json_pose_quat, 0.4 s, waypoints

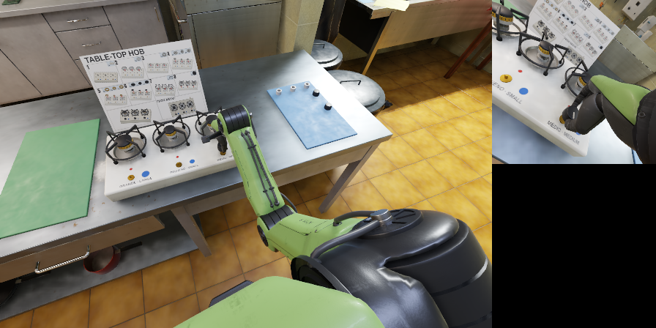R 589 -167 109, 0 0 -100, 100 -4 0, 16, tips 16 26 124, 15 68 125, 7 45 63, -10 43 56. Base. Head -26 54. Camera 115 -32 672, 52 -25 -81, -44 -90 0
{"arm": {"position": [0.589, -0.167, 0.109], "rotation": [0.001, -0.721, -0.692, 0.002], "gripper": 0.016, "thumb": [0.016, 0.026, 0.124], "index": [0.015, 0.068, 0.125], "middle": [0.007, 0.045, 0.063], "ring": [-0.010, 0.043, 0.056]}, "base": [0.000, 0.000, 0.000], "head": [-0.451, 0.951]}

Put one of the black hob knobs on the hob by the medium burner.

{"arm": {"position": [0.589, -0.168, 0.098], "rotation": [0.002, -0.721, -0.693, 0.001], "gripper": 0.000, "thumb": [0.017, 0.045, 0.118], "index": [0.019, 0.047, 0.119]}, "head": [-0.450, 0.951]}
